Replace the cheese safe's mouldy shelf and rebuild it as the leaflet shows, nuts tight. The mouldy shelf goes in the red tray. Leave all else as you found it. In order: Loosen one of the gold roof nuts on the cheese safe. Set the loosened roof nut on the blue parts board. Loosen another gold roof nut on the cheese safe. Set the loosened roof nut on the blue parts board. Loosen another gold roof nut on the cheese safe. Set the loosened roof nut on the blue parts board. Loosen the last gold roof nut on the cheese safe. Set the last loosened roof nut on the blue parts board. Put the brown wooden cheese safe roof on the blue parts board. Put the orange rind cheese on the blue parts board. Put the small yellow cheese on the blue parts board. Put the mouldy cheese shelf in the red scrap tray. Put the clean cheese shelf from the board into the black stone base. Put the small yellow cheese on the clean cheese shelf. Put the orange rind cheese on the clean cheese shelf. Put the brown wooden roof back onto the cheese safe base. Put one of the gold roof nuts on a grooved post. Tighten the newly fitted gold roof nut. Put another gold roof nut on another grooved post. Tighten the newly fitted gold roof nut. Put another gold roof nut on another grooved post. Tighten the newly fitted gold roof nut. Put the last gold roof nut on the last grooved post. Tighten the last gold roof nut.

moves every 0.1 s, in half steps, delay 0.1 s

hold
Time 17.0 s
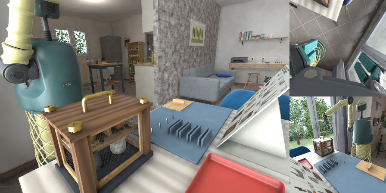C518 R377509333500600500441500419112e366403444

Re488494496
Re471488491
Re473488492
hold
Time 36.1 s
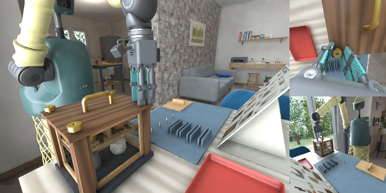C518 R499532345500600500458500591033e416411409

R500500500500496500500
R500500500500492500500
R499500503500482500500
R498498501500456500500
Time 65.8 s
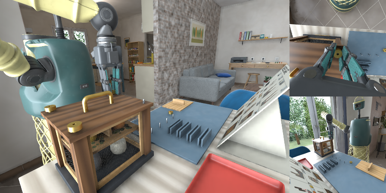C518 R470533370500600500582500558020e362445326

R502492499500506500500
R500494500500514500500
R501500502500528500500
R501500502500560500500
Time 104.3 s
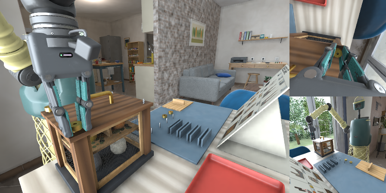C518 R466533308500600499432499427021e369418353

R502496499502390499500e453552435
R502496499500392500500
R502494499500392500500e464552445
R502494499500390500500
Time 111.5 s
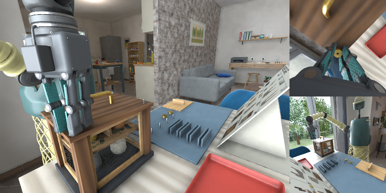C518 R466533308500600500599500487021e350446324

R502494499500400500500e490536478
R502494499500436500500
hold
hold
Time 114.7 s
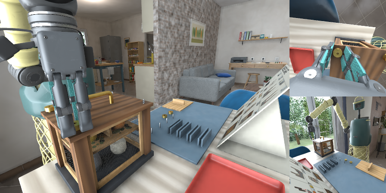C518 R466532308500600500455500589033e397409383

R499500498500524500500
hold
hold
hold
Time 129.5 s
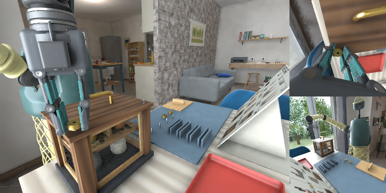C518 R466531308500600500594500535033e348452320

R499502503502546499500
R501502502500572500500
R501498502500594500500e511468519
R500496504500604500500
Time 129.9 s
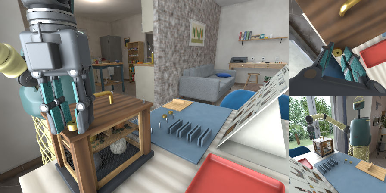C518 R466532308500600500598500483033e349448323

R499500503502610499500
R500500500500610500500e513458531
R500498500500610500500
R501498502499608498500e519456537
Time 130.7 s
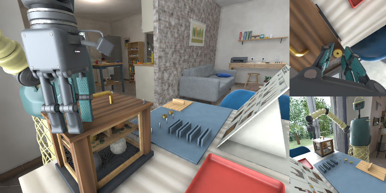C518 R466532308500600500472500404033e359428340

R500500500500608500500
R501500502500608500500e540456558
R499498503500604500500
R498498501500568500500
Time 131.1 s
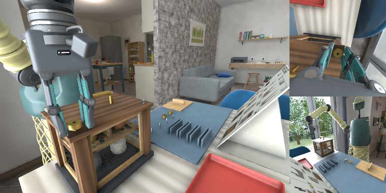C518 R466532308500600501411500454033e368418352

R500498500
R500500500500504500500
hold
hold
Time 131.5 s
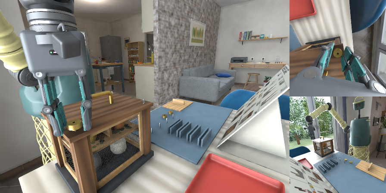C518 R466532308500600500406500465033e370417354

hold
hold
R500500500500496500479
R500500500500492500500
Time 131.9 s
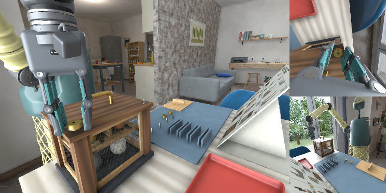C518 R466532308500600500407500464033e369417354

R500498500498476501500e486510483
R501498502500454500500
R501498502500424500500
R501498502500402500500
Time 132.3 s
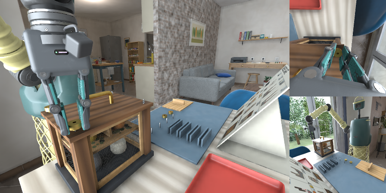C518 R466532308500600500419500441021e367419351

R501498502500392500500e456548440
R501498502500392500500
R501498502500392500500
R501496502500390500500e466552448
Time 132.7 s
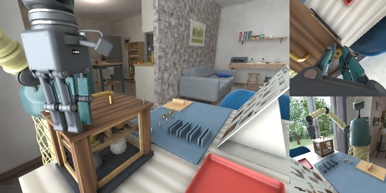C518 R466532308500600500487500401021e359428339

R503496501500390500500
R502496499502390499500
R503496501500390500500e478550462
R503496501500392500500
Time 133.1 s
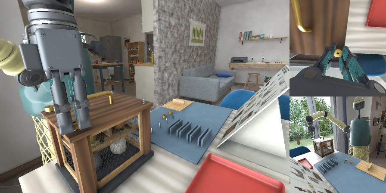C518 R466532308500600500573500432021e351442328

R502496499500392500500
R502496499500390500500e488542470
R501498502500392500500
R501500502501400502500e493536479
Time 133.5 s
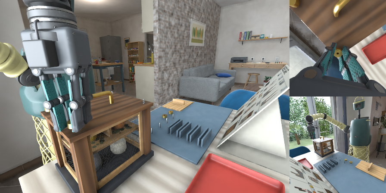C518 R466531308500600500600500498021e349448323

R501496502498436501500
R501492502500478500500
hold
hold
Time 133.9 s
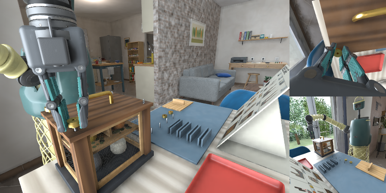C518 R466530308500600500593500536021e348453320

hold
R501470502
R502442508
R516442537500510500500
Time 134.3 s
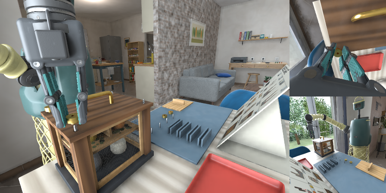C518 R466526308500600501594500535021e348452320

R532460567498520501500e530464524
R543482588498526501500e543462526
R547494595500530500500e549460529
R547498598502530499500e554460534
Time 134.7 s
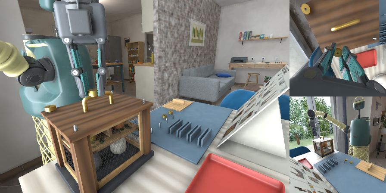C518 R474519323500600499598501520021e353444326

R548500599502530499500e554462538
R548502599502530499500e558464541
R548500597502530499500e559464542
R548500597502530499500e559464547
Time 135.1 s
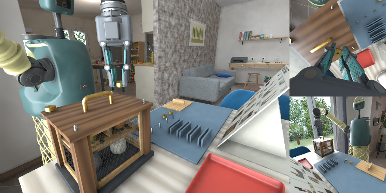C518 R486519347499600500600500494021e369433337

R548502599502532499500e561464550
R548508599499532498500e563468554
R547516595499532498500
R543534588502532499500
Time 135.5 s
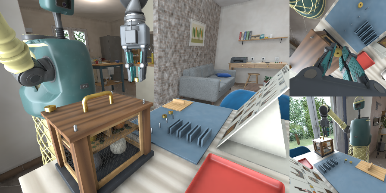C518 R495520365499600499596500474021e380428346

R542552582502534499500
R535570570502534499500
R530582561501532497500e568506537
R527588556501530497500
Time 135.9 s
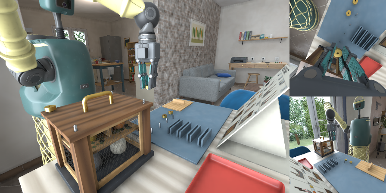C518 R505535384499600500585500447021e399425360

R526590554502530499500
R528590553502530499500
R527592551499530498500
R524594546499528498500e571524544
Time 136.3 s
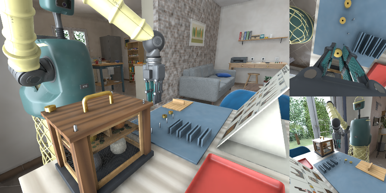C518 R511555396499600500571500429021e416428370

R521594541501524497500
R514584524501516497500
R506570510
R501550502
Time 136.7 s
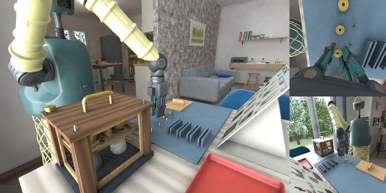C518 R514572402500600500562500421021e426433376

R500532500
R500514500
hold
hold
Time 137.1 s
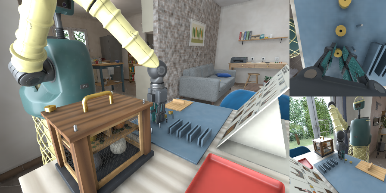C518 R514578402500600500562500421021e431436377

R499504498501500502515
hold
hold
hold
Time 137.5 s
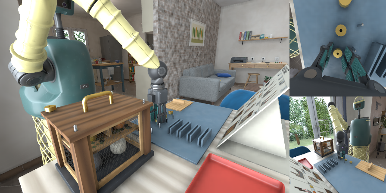C518 R514579402500600500562501421036e431437376

R500482500499502498500
R500456500
R493430495500514500500e461464497
R483414487500534500500e447450505
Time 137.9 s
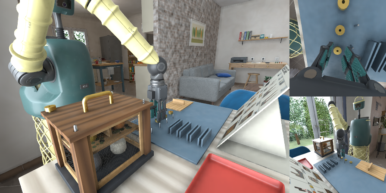C518 R513570401500600500558500418036e426432377

R474410478500554500500
R466414473500572500500
R464420470501580502500
R465424467501582502500
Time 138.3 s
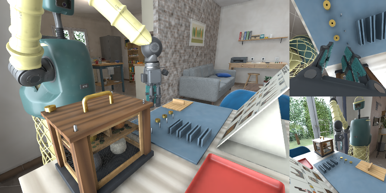C518 R506551396501600500512500401036e413418384

R464424465500584500500
R461424467500584500500e443448553
R461426467500584500500e447454553
R460432463499582503500e453458559
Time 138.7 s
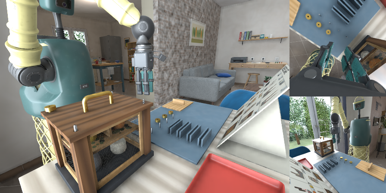C518 R499536389501600500457501410036e403408392

R457438460499582503500e458462563
R454448460500584500500e461468564
R449460455500584500500e466474561
R443472449498582501500e474480559
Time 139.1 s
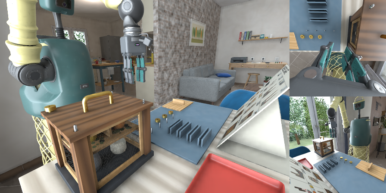C518 R488523379501600500408501461036e390399408

R441480446498582501500e481484555
R438490443501582502500e490488552
R434496441500582500500e497494548
R433500439498582501500
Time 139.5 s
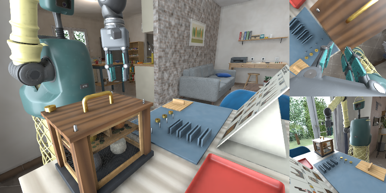C518 R474520367501600501403500523036e387396419

R433500439498582501500
R433500439498582501500
R433500439500582500500
R431500440501582502500
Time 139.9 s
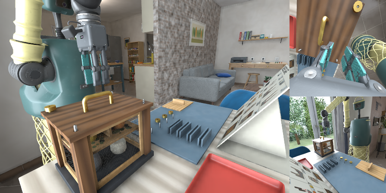C518 R459520353501600500435500576036e389396428

R432500438499582503500e529510523
R435500438498582501500
R434504441498580501500
R435508443499578503500
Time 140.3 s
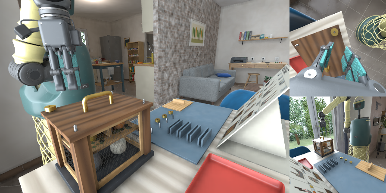C518 R444520340501600500492500600036e396398431

R452522456499560503500
R475538477498532501500
R492538493498510501500
R498518501
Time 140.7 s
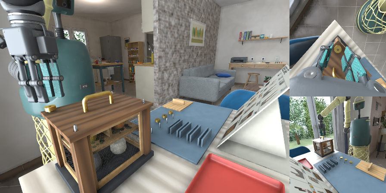C518 R437526333500600500522500598036e402401429

hold
R501500502
hold
hold
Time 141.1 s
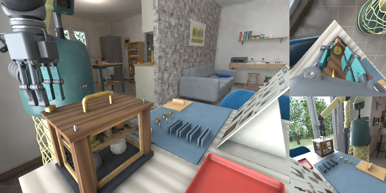C518 R437527333500600500521500598036e403401429

hold
R503510501500514500500
R503520501500526500500
R503526501500528500500
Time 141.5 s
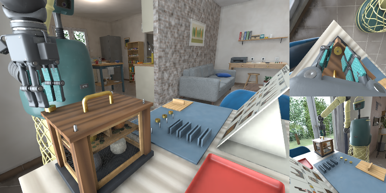C518 R437529333500600500531500595036e406403429

R500522500500524500500
R500512500500514500500
R500504500
hold
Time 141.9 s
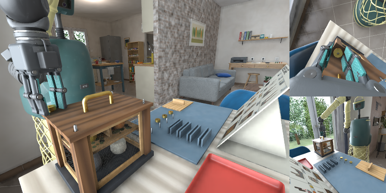C518 R437532333500600500542500591036e410405429

hold
R500498500500500500476
hold
hold
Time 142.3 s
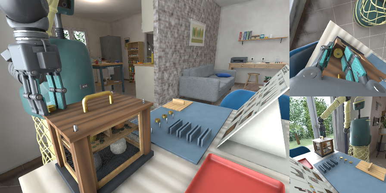C518 R437532333500600500542500591023e410405429

R500500500
hold
R502500499500496500500
R502500499500492500500
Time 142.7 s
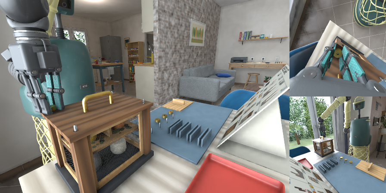C518 R437532333500600500541500591021e410405429

R502500499500480500500
R502500499500464500500e466484478
R502500499500432500500
R500500500499404498500
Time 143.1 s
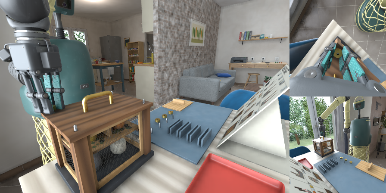C518 R437532334499600500512500599021e403402424

R502500499501392497500
R502500499502390499500e407472422
R502498499502390499500
R502498499502392499500
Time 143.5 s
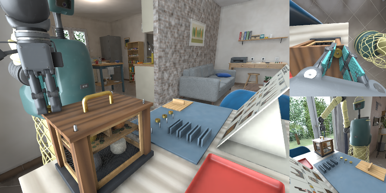C518 R437532334499600499444500583021e389397414

R502498499502390499500
R502498499502390499500e407502415
R501498497502390499500
R501498497502390499500
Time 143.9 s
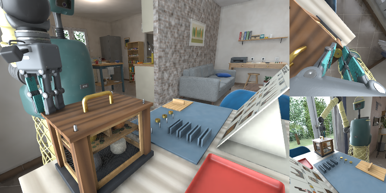C518 R437532334499600500400499502021e366396393

R501496497502390499500e414522411
R501496497502390499500
R501496497502390499500e418538409
R501496497499390498500
